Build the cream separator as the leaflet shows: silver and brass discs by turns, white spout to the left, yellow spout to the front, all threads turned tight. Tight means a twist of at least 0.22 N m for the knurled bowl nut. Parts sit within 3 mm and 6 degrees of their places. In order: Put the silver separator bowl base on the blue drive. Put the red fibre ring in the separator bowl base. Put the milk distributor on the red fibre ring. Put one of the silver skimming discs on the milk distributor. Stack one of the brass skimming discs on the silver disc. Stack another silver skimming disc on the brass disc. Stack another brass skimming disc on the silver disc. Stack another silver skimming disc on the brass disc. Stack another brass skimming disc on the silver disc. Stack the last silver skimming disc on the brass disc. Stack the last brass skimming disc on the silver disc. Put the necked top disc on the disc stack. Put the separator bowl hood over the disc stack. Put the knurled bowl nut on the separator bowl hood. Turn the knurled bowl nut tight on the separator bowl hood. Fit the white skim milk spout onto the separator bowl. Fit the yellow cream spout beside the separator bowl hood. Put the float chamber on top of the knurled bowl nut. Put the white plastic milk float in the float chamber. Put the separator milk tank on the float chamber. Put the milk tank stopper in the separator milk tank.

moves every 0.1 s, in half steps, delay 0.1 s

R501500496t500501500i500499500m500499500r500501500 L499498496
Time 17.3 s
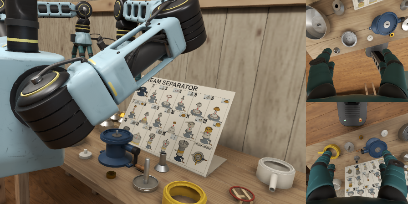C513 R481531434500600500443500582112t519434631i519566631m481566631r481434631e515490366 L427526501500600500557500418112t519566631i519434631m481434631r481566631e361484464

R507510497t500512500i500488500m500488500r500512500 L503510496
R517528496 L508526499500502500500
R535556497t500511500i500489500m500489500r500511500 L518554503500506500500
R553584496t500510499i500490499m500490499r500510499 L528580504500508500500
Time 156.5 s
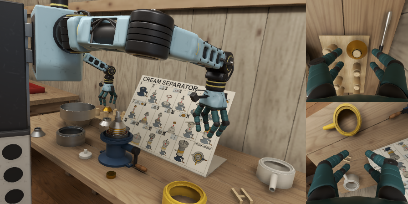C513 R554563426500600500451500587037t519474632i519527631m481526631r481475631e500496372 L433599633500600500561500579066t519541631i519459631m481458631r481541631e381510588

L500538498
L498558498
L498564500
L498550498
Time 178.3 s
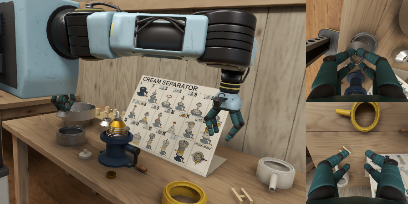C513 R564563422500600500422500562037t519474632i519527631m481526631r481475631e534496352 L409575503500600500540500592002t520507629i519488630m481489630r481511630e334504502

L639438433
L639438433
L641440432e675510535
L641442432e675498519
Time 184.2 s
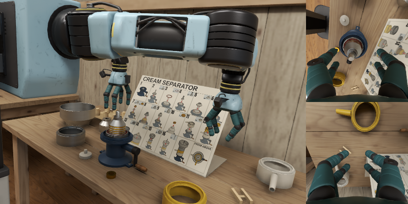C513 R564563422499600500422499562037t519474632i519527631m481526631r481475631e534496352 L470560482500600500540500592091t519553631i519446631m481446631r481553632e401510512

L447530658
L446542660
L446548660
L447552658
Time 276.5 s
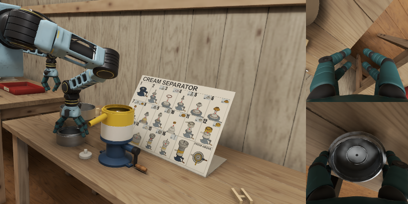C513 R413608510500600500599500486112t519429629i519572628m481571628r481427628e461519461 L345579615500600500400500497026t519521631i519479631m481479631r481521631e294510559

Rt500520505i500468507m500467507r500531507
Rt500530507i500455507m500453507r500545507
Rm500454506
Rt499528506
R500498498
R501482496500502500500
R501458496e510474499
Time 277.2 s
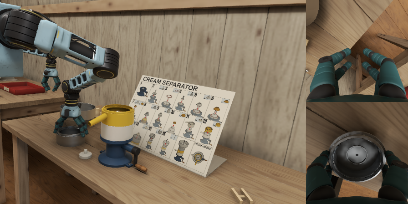C513 R413608510500600500599500487112t520432629i519570629m481569629r481430628e461519461 L345580615500600500400500497026t519521631i519479631m481479631r481521631e294510559

R503422496502504500500e519458495
R505392495e526442490
R512364490t498527506i500458506m500456506r500541506e531432480
R521346483e535420471
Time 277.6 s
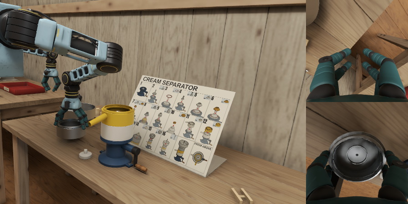C513 R414596510500600501599500485112t520432629i519570629m481569629r481430628e464514460 L345580615500600500400500497026t519521631i519479631m481479631r481521631e294510559

R534338475e537418457
R548340464e539418441
R565348453
R579358443
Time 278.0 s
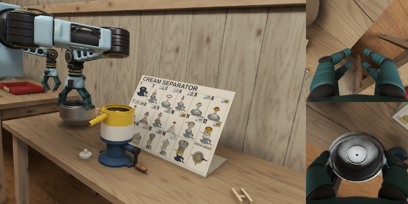C513 R419570506500600501599500484112t520432629i519570629m481569629r481430628e470501453 L345580615500600500400500497026t519521631i519479631m481479631r481521631e294510559

R597374433
R608390425
R621410417
R628426410
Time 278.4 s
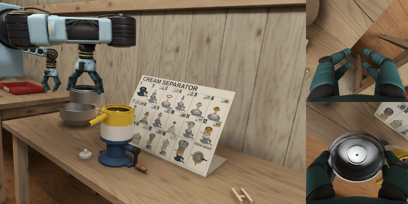C513 R435550496500600502599501485112t520432629i519570629m481569629r481430628e477492434 L345580615500600500400500497026t519521631i519479631m481479631r481521631e294510559

R635442406i501458506m501455506r501541506
R637456405
R635480406
R624506411
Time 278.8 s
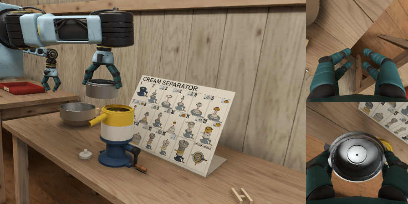C513 R454542484499600501599501485112t520432629i519570629m481569629r481430628e477492410 L345579615500600500400500497026t519521631i519479631m481479631r481521631e294510559

R595534431
R561550454i501458506m501455506r501540506
R532546476
R512532488
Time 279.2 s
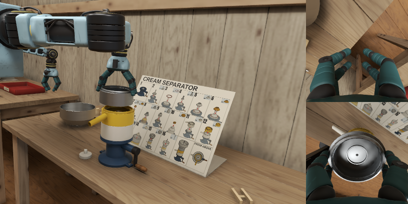C513 R471546472499600501599501485112t520432629i519570629m481569629r481430628e473495395 L345579615500600500400500497026t519521631i519479631m481479631r481521631e294510559

hold
hold
Ri501458506m501454506r501540506
R500498498i501458506m501454506r501540506
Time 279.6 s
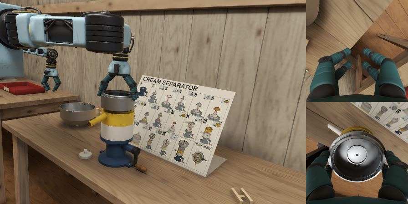C513 R472549471500600500599500485112t520432629i519570629m481569629r481430628e472496394 L345579615500600500400500497026t519521631i519479631m481479631r481521631e294510559

Ri501458506m501454506r501540506
Ri501458506m501454506r501540506
Ri501458506m501454506r501540506
Ri501458506m501454506r501540506
Ri501458506m501454506r501540506
Ri501458506m501454506r501540506
Ri501458506m501454506r501540506
Rt498527506i502458506m502454506r502540506
Ri502458506m502454506r502540506
Ri502458506m502454506r502540506
R496498499i502458506m502454506r502540506
Ri502458506m502454506r502540506
Ri502458506m502454506r502540506
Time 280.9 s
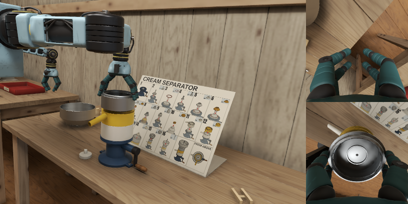C513 R473549471500600500599500485112t519432629i519570629m481569629r481430628e472496394 L345579615500600500400500497026t519521631i519479631m481479631r481521631e294510559

R498498498i502458506m502454506r502540506
Ri502458506m502454506r502540506
Ri502458506m502454506r502540506
Ri502458506m502454506r502540507
R499498504i502458506m502453506r502540507
R502500514i502458506m502453506r502540506
R503506519i502458506m502453506r502539506e511492524 Le502500500
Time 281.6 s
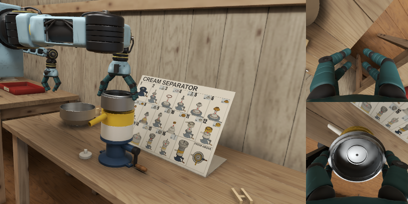C513 R472550471500600500599500485112t519432629i519570629m481569629r481430628e472496394 L345579615500600500400500497026t519521631i519479631m481479631r481521631e294510559

R502516514i502458506m502454506r502539507
R499520506i502458506m502453506r502539507
R498518500i502458506m502453506r502539507
R498510498i502458506m502453506r502539507
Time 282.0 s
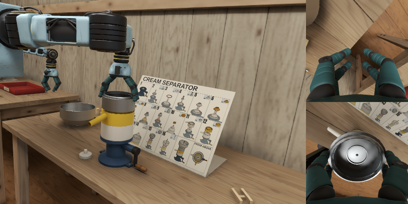C513 R473552474500600500599500485112t519432629i519570629m481569629r481430628e473495397 L345579615500600500400500497026t519521631i519479631m481479631r481521631e294510559

Ri502458506m502453506r502539507
Ri502458506m502453506r502539507
Ri502458506m502453506r502539507
Ri502458506m502453506r502539507
Ri502458506m502453506r502539507
R498500498t498520506i502469507m502465507r502529507
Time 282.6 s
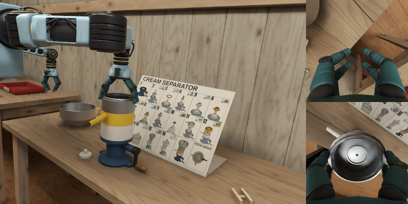C513 R473553474500600500599500485112t519430629i519571628m481570629r481429628e473496397 L345579615500600500400500497026t519521631i519479631m481479631r481521631e294510559

Rt499507503i501490504m501489504r501510504
Rt500499500i500501499m500501499r500499499
Rt500497499i500503498m500503498r500497498
Rt500496498i500505497m500505497r500496497
Rt500491494i500508494m500508494r500492494
Rt499493495m500507495r500493495
Rt499497498i500502499m500502499r500498499
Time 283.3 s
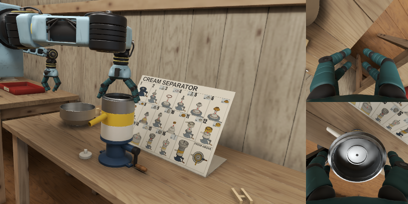C513 R473553474500600500599500485112t519424625i519577624m481576624r481423624e473496397 L345579615500600500400500497026t519521631i519479631m481479631r481521631e294510559

R500496498t499501501i500498502m500498502r500502502
R500478498
R498454502500496500500
R486434524500476500500
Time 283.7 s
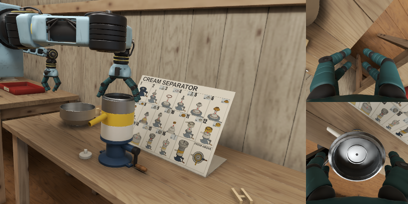C513 R473553474500600500599500485112t518423625i519577624m481577625r481423624e473495397 L345579615500600500400500497026t519521631i519479631m481479631r481521631e294510559

R474426543498456500500t500501500
R474442541498460500500
R484466526
R493488509500490502500
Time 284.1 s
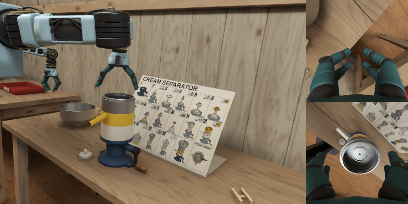C513 R470541480500600500600500503112t518424625i519576625m481576625r481424625e475493403 L345580615500600500400500497026t519521631i519479631m481479631r481521631e294510559

R498496500
hold
hold
R473506547500468500500t500510506i500488506m500488506r500511506
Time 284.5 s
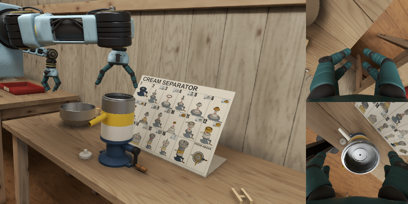C513 R469540480499600500600501506112t518424625i519576625m481576625r481424625e476492404 L345579615500600500400500497026t519521631i519479631m481479631r481521631e294510559

R446514593500436500500e515484605
R418528621500412502500t500510505i500488505m500489505r500511505
R402542615502402502500t500510502i500490502m500491502r500510502
R394552549502398502500t500514501i500486501m500486501r500514501
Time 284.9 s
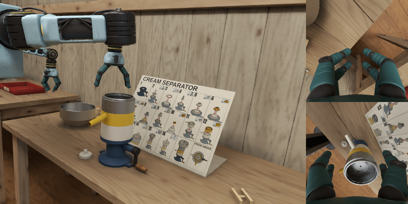C513 R461543494499600498592502538112t518434631i519565631m481565631r481434630e477491417 L345579615500600500400500497026t519521631i519479631m481479631r481521631e294510559

R395558473503396505500t500513500i500487500r500513500
R410566408503398505500t500511500i500488500m500489500r500513500
R429576375503398505500t500511500i500489500m500489500r500512500e500528419
R449600377501398506500t500512500i500488500m500489500r500513500
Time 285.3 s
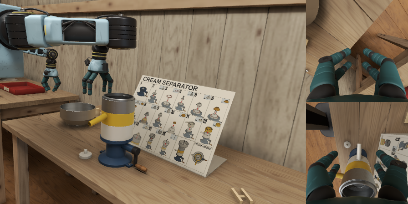C513 R445553491499600498556502583084t518450631i519550631m481551631r481449631e478493424 L345579615500600500400500497026t519521631i519479631m481479631r481521631e294510559

R460622397501396506500t500511500i500488500m500489500r500513500
R471644423499398506500t500511500i500488500m500489500r500512500
R478656442501398506500t500512500i500488500m500489500r500512500
R484660459501400504500t500512500i500488500m500489500r500512500
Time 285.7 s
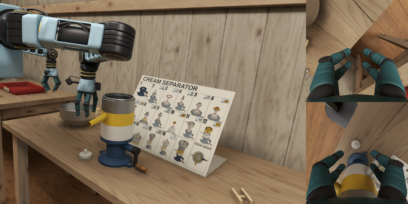C513 R439574476497600498502502600057t518464631i519537631m481539632r481463631e477500412 L345579615500600500400500497026t519521631i519479631m481479631r481521631e294510559

R488654470503406505500t500512500i500488500m500488500r500512500e496548526
R493632481503420505500t500506500i500489500m500488500r500511500
R496606489502436502500t500506500i500495500m500494500r500505500
R499568494502458502500i500495500m500494500r500504500
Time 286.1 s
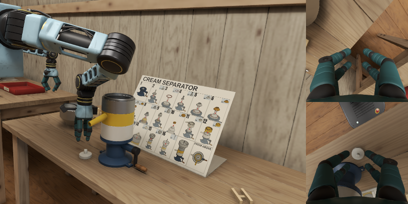C513 R437598471496600496453501588032t518476631i519524631m481526632r481476631e477508415 L345579615500600500400500497026t519521631i519479631m481479631r481521631e294510559

R501538496502476500500t500504499i500495499m500495499r500504499
R500516498t500508498i500488497m500488497r500511497
Rt501500500i500499500m500498500r500501500
Rt500498501
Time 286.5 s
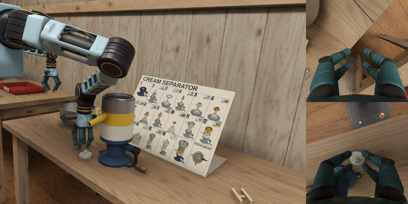C513 R437605471496600496441500581018t518482630i519517630m481518630r481483630e476511418 L345579615500600500400500497026t519521631i519479631m481479631r481521631e294510559

Rt500496501i500505501m500504501
hold
hold
hold
R498510498
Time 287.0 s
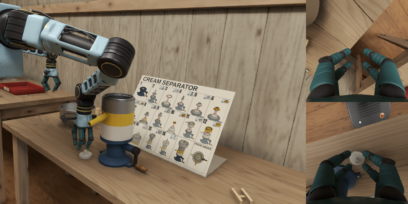C513 R437605471496600497441500581026t519479631i519521631m481521631r481480631e476511418 L345579615500600500400500497026t519521631i519479631m481479631r481521631e294510559

R498522498
R498534498
R498538498
R498532498
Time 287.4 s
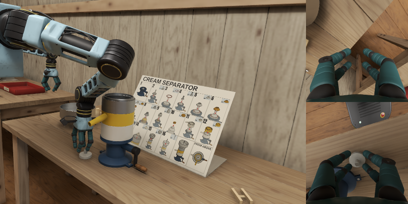C513 R437608471496600496441500581026t519479631i519521631m481521631r481480631e476513419 L345579615500600500400500497026t519521631i519479631m481479631r481521631e294510559

R498520498
hold
R500504498
hold
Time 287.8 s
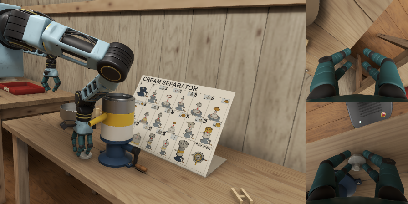C513 R437612471496600496441500581026t519479631i519521631m481521631r481480631e476515420 L345579615500600500400500497026t519521631i519479631m481479631r481521631e294510559

hold
hold
R500498498500498500500t500506500i500495500m500494500r500505500
R498498498500496500500t500503500i500498500m500498500r500502500
Rt500505499i500493498m500492498r500507498
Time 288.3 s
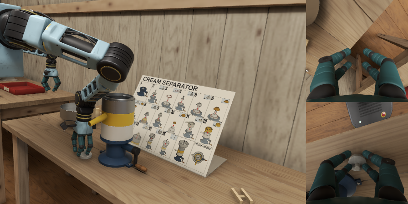C513 R437612471496600497441500581024t519480631i519520631m481521631r481480631e476515420 L345579615500600500400500497026t519521631i519479631m481479631r481521631e294510559

Rt500505500i500495500m500495500r500505500
Rm500495500
Rt500504500m500497501
Rt500504500i500497500m500496500r500499500
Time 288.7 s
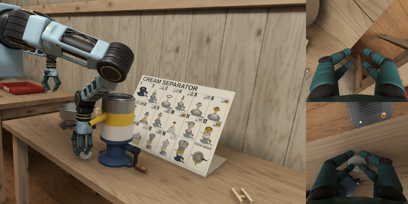C513 R437612471496600496439500580011t519487631i519514631m481514631r481486631e476515420 L345579615500600500400500497026t519521631i519479631m481479631r481521631e294510559

R500498498t500501499i500499499m500498499r500502499
R500482498t500504498i500493497m500492496r500508497
R500460498500502500500t500507497i500488495m500487494r500515495
R500428498t500509496i500487494m500485493r500516493
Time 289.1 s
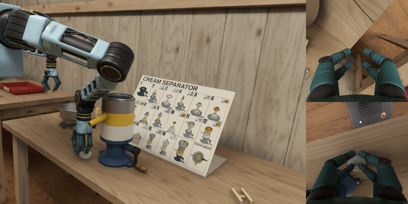C513 R437610471496600497439500580004t519490630i519510629m481512631r481486631e476514420 L345579615500600500400500497026t519521631i519479631m481479631r481521631e294510559

R500400498500502500500e507456469
R502372500t500502499i500497499m500489496r500511496e505446464
R502352502t500497501i500505502m500497499r500503499e504442460
R504342503t500496502e502440462
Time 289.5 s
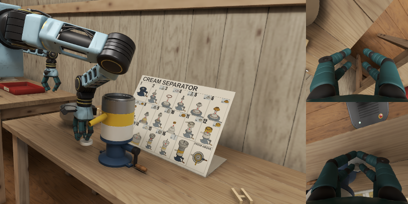C513 R437594471496600497440500580000t519493629i519506628m481512631r481487630e477508415 L345579615500600500400500497026t519521631i519479631m481479631r481521631e294510559

R505336505e499444467
R509336507t500502499i500496498m500491496r500509496e498444475 Le502500500
R512334512t500507496i500489495m500485493r500515493e498448484
R517336519m500485493r500515493e498446500
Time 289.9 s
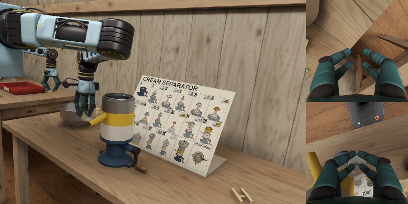C513 R438571472496600497441500580003t519490630i519509629m481513631r481487631e477499408 L345579615500600500400500497026t519521631i519479631m481479631r481521631e294510559

R526342528t500505498r500515494
R548360545t500499501i500502501m500494498r500506498
R573380557t500496502i500505502m500497499r500503499
R598398536i500505502
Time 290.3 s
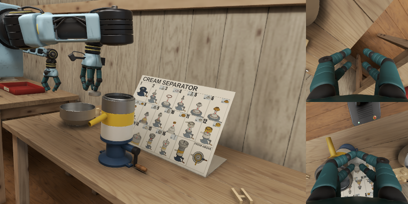C513 R444543478496600497440500580000t519492629i519506628m481512630r481487630e476491409 L345579615500600500400500497026t519521631i519479631m481479631r481521631e294510559

R613414502t500500501i500501500m500494498r500506498
R614450456t500505498i500493497m500488495r500512495
R602492426t500508496i500489495m500484493r500515493
R573540430t500506497i500491496r500515494
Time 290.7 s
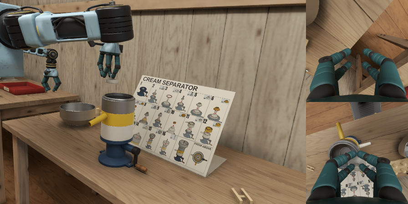C513 R462531479495600497440499580000t519493629i519507628m481512630r481487630e476488407 L345580615500600500400500497026t519521631i519479631m481479631r481521631e294509559

R543574454t500502499i500497499m500489496r500511496
R519588479t500496501i500505502m500497499r500503499
R505582493
R501558496t500497501
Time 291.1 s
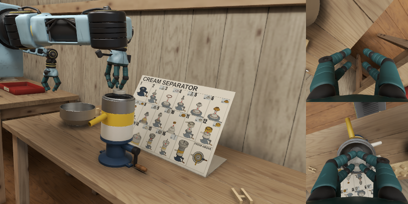C513 R469542472495600497440500580000t519492629i519507628m481513631r481487630e473493397 L345579615500600500400500497026t519521631i519479631m481479631r481521631e294510559

R499534496t500503500i500496499m500491497r500509497
Rt500507497i500489495m500485493r500515493
Rt500507497
Rm500485493
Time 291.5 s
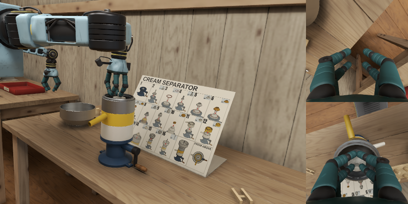C513 R469548471496600497440500580000t519493629i519506628m481512630r481487630e473495396 L345579615500600500400500497026t519521631i519479631m481479631r481521631e294509559

Rt500499501i500502501m500494498r500506498
Rt500496501i500505502m500497499r500503499
Ri500505502
Rt500499500i500501500m500494498r500506498
R500500498t500505498i500493497m500488495r500512495
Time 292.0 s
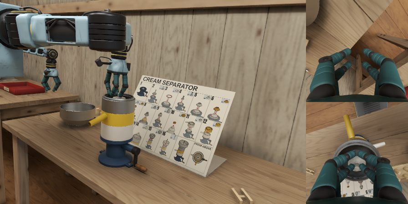C513 R469548471496600497440500580003t519490629i519509629m481513631r481487630e473495396 L345579615500600500400500497026t519521631i519479631m481479631r481521631e294510559

R502508498t500508497i500489495m500484493r500515494
R500518498m500485493
R500526498t500502500i500497499m500489496r500511496
R498532498t500496502i500505502m500497499r500503499
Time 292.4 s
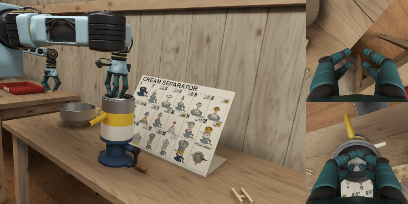C513 R469550471496600496440500580000t519494628i519506628m481512630r481487630e473495396 L345579615500600500400500497026t519521631i519479631m481479631r481521631e294509559

R498530498
R498522498
R500514500t500503498i500496498m500491496r500509496
Rt500508496i500489495m500485493r500515493
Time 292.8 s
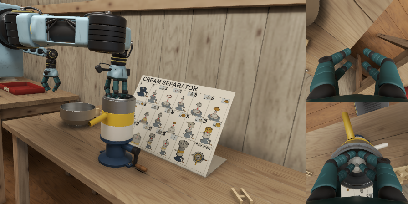C513 R469554471496600497440500580003t519490630i519509629m481513631r481487630e473496396 L345579615500600500400500497026t519521631i519479631m481479631r481521631e294509559

Rr500515494
Rt500505498
Rt500498501i500502501m500494498r500506498
Rt500496502i500505502m500497500r500503500
hold
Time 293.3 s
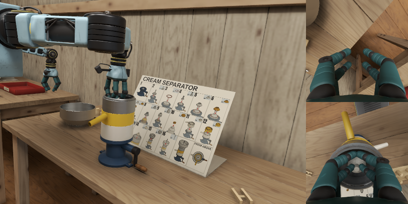C513 R469554471496600497440500580000t519492629i519507628m481512630r481487630e473496397 L345579615500600500400500497026t519521631i519479631m481479631r481521631e294510559

Rm500497499
Rt500503499i500496498m500492497r500509497
Rt500507497i500490495m500486494r500515494
Rt500508497i500489495m500485494r500516494
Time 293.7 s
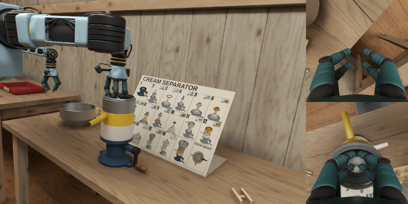C513 R469554471496600497440500580001t519491629i519508629m481512630r481487630e473496397 L345579615500600500400500497026t519521631i519479631m481479631r481521631e294510559

Rt500505498
Rt500501499i500498499m500491496r500510496
Rt500499500i500501500m500493497r500508497
Rt500493501i500507502m500500499r500502499
Rt500490502i500511503m500505501r500496501
R500504498t500491502i500510503m500506501r500495501
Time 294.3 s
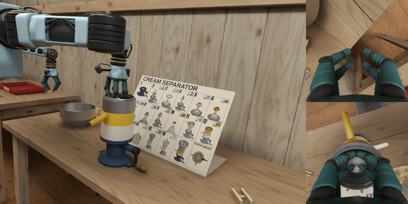C513 R469554471496600497440500580003t519490629i519509628m481513630r481487630e473496397 L345579615500600500400500497026t519521631i519479631m481479631r481521631e294510559

Rm500506501
Rr500495502
Ri500504501m500504501
Ri500504501m500501500r500499500
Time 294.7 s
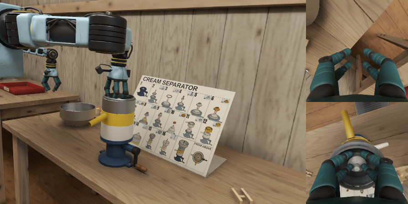C513 R469555472496600497440500580016t519483631i519515630m481518631r481483631e473496397 L345580615500600500400500497026t519521631i519479631m481479631r481521631e294510559

Rm500499500r500499500
Ri500504501
Rt500499501
Rr500501500
R498494498i500502501
R498478498t500499500e500490502
